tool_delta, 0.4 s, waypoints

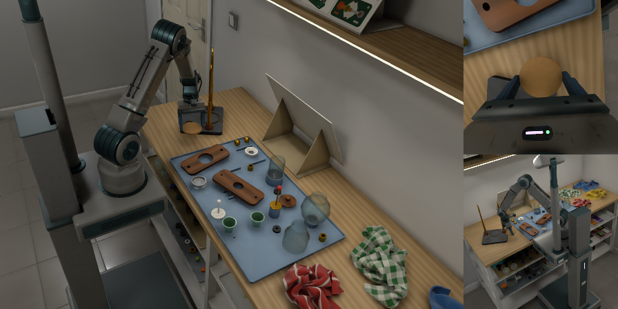R -116 950 1362, 5 98 -18, -95 -1 -32, 87. Base. Camera 1024, 4 63 78, 100 -7 0

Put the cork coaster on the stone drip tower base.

R384508488512499437494 B500500500
